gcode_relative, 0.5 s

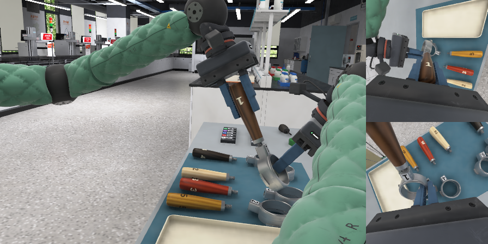R 938 -39 996, -32 50 -80, 83 56 1, 7. L 873 6 1106, 25 -41 -88, -58 66 -47, 29. Camera 492 -493 1218, 43 88 -22, 90 -43 3

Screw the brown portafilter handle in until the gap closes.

T1 G91 G1 X0.0 Y0.1 Z0.0 A0.0 B0.0 C0.0 S0.5
T2 G91 G1 X0.1 Y0.2 Z-0.6 A23.9 B-14.1 C-56.4 S0.4
